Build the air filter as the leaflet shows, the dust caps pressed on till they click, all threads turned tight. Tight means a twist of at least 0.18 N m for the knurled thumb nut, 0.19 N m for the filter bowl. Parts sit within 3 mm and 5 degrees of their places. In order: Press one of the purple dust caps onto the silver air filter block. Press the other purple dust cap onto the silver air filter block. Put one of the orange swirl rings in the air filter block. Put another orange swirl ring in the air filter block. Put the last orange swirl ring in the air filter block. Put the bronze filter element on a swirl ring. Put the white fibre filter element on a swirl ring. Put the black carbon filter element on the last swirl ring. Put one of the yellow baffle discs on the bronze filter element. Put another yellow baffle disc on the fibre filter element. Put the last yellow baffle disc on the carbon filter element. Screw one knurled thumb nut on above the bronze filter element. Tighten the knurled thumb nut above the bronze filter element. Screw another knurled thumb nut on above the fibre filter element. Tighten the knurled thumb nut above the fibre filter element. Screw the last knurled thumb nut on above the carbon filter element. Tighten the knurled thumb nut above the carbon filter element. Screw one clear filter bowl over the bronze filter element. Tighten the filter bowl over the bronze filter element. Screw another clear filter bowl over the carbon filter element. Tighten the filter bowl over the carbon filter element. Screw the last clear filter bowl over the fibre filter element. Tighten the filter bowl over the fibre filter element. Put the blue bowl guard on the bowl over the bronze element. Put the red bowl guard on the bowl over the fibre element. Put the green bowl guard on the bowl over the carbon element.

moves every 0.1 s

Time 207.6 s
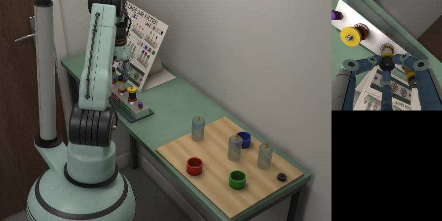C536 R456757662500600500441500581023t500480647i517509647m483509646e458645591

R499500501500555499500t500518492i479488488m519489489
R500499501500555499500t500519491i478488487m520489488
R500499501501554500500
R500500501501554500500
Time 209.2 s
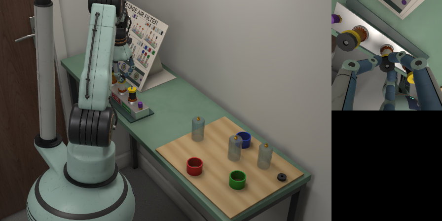C536 R456757663500600500562500421022t500482646i518501645m488518646e458645591

Ri473508489m510469487
R499499498500501500500
Rt501513494i480504492m510477490
Rt500505498i495499498m504494498
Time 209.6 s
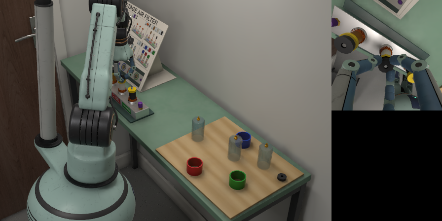C536 R457757663500600500560500420021t500482646i514506645m487517646e458645591

Rt500499500i502498500m500501500
Rt500497500i504499500m497502500
R498500499t500496500i505499500m495502500
Rt500493499i508505500m490501500
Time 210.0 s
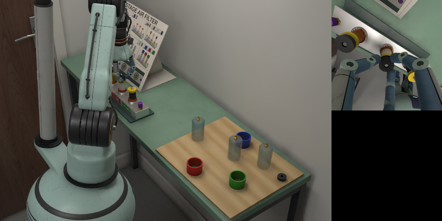C536 R456757662500600500560500420028t500478647i520505646m485519646e458645590

Ri507508500m492497501
Rt500497500i504508500m494495500
Ri500505500
Rm499497500
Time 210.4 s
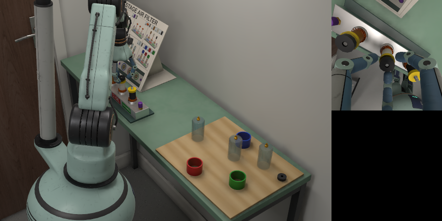C536 R456757662500600500560500420039t500473646i525512646m477516646e458645591

R500498500
R500492500
R502485498500498500500
R509479492500495500500
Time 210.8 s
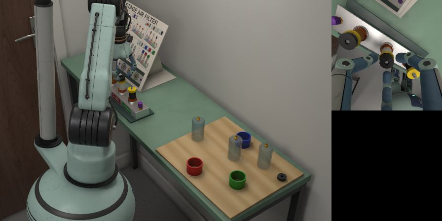C536 R457753662500600500561500420038t500473647i524514646m477514647e458644589

R517476486500493500500
R528479477500489500500
R537484469500486500500
R541489465500484500500
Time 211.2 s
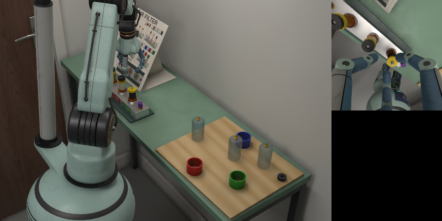C536 R468745653500600501572501431038t500473647i524514646m477514647e462637578

R541493465499483500500
R541497465499481500500
R541500465499480500500
R542500465500479500500
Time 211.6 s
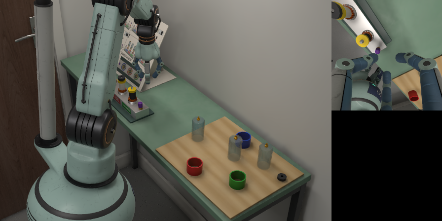C536 R486743637499600500589501454038t500473647i524514646m477514647e466633567

R542500464500478499500
R542500464499477499500
R542500465499476499500
R542500466500476500500
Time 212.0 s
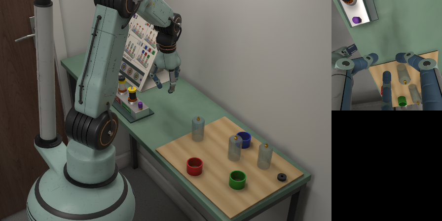C536 R502743623500600500598500482038t500473647i524514646m477514647e470630559

R542500465500475500500
R542500464499474499500
R542500464499474499500
R542500466499475500500
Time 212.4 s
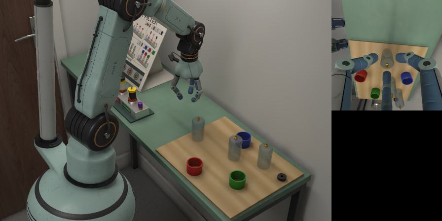C536 R523743606500600501597500524038t500473647i524514646m477514647e474630555

R543500465500474500500
R542500465500474499500
R542500464500473499500
R542500466499474499500
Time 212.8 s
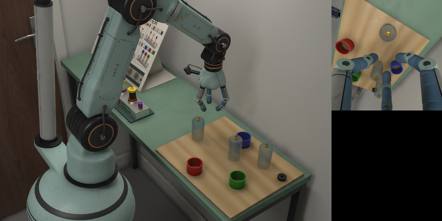C536 R542743590500600501580500559038t500473647i524514646m477514647e480632552

R542501466499475499500
R542501466500475500500
R542501465500475500500
R543503465499476499500
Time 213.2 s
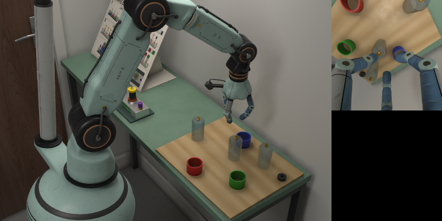C536 R560743575499600501553500585038t500473647i524514646m477514647e490636550

R542505466499477499500
R541509466500478499500
R542512466500479499500
R540517467500480499500
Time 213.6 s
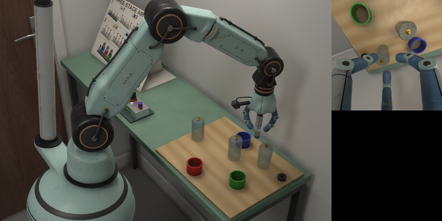C536 R578746560499600501522500597038t500473647i524514646m477514647e503643546

R539523468500481499500
R535530472500482499500
R530537476499483499500
R522543482499486499500
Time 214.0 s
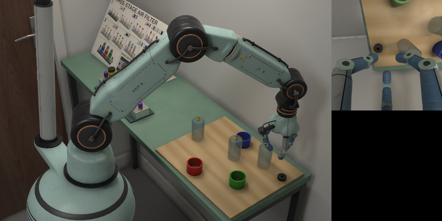C536 R593758547499600500495500600038t500473647i524514646m477514647e517655542

R514543489500488499500
R507533496500492499500
R502521499500496499500
R500510500500498499500
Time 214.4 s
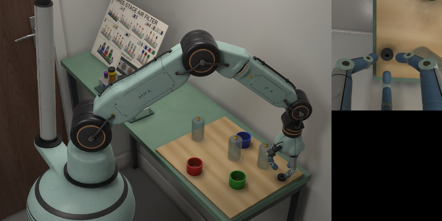C536 R597773544500600500483500598038t500473647i524514646m477514647e524664540

hold
hold
hold
R499503500
R498506499
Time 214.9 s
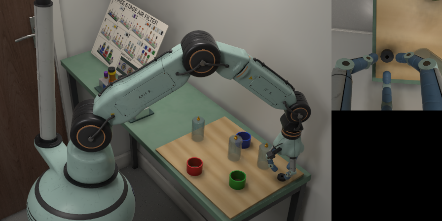C536 R597774544500600500482500598038t500473647i524514646m477514647e524664541

R498511499
R499514500
R500513500
R500509500
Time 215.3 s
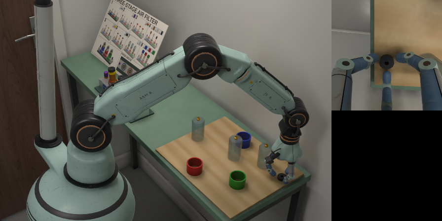C536 R596779544500600500482500598038t500473647i524514646m477514647e525667541

R500504500
hold
hold
Rt500505500i496498500m504497500
hold
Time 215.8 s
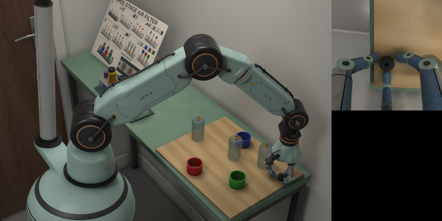C536 R596780544500600500482500598037t500474647i523513646m477513647e526667541

Rt500505500
Rt500505500i496498500m504498500
Rt500505500m504498500
Rt500505500i496498500m504498500
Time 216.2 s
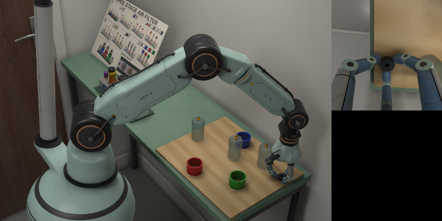C536 R596780544500600500482500598027t500479647i520511646m481511647e526667541

Rt500503499i498499499m503498499
Rt500507496i491495496m509495495
Rt500512494i486491492m515491491
Rt500513494i484491492m516491491
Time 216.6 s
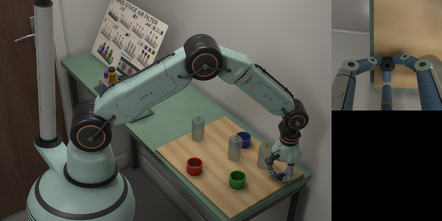C536 R596780544500600500482500598023t500481646i518510646m483510646e526667541

R500497500
R500490500500499500500
R498477501500496500500
R495463504500492500500
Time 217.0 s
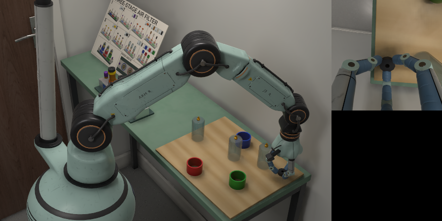C536 R596773544500600500478500597023t500482646i518510646m483510646e524664541

R489455509500487500500
R482454514500484500500
R474458521500482501500
R468465526500480501500
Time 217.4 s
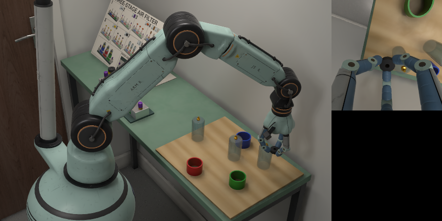C536 R587755551501600500455500589023t500482646i518510646m483510646e513651543

R463472529500478501500
R461479531500477501500
R459485533500476501500
R458489534500475501500
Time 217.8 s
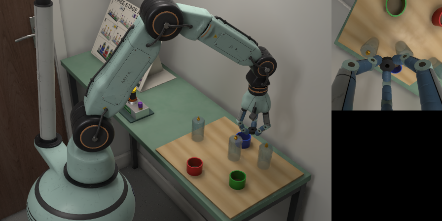C536 R569746565501600500426501568023t500482646i518510646m483510646e498640547

R457492534500473501500
R457496534500473501500
R456498535501472501500
R457499534501471501500
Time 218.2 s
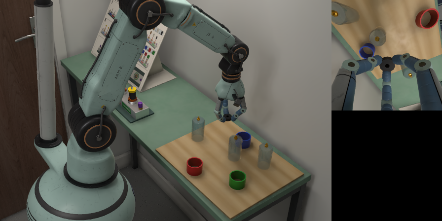C536 R550744580501600500405501532023t500482646i518510646m483510646e486634550

R457500534500471501500
R456501535500471501500
R457500534501472501500
R456500535501471501500
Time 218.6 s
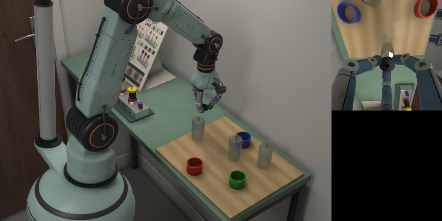C536 R531744595501600499401501489023t500482646i518510646m483510646e477631552

R457500535501471501500
R458500534501472501500i485493493m515491492
R458500534500473501500
R457500535500473501500
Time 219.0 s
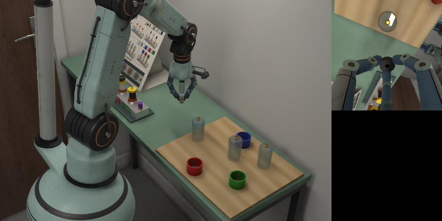C536 R512744610501600499414500449023t500482646i518510646m483510646e471629555

R457501535501474501500
R458501534501475501500
R457500535501476501500
R457500535501478501500
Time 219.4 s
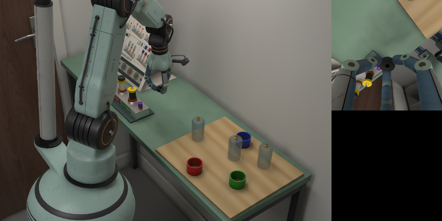C536 R493744625501600500439500421023t500482646i518510646m483510646e467630559

R457501535500479501500
R457501535500480501500
R459501535501483501500
R461502533501486501500
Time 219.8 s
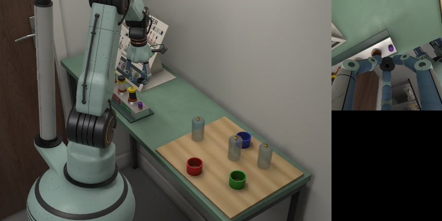C536 R475745640501600500464500407023t500482646i518510646m483510646e464632568

R469504526501489501500
R481507516501493501500
R491506508
R497503503
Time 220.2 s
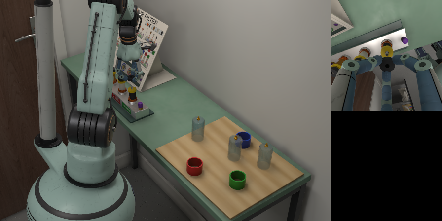C536 R467747646500600500472500404023t500482646i518510646m483510646e461635574

hold
hold
R501503500500500500500
R501506501
R501511501
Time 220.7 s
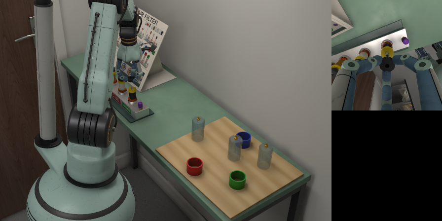C536 R467748646500600500472500404023t500482646i518510646m483510646e462636575

R501514500
R501514500
R500511500
R500508500
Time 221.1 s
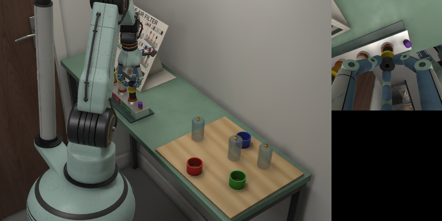C536 R468754646500600500472500404023t500482646i518510646m483510646e462637578

R500505500
R500503500
hold
hold
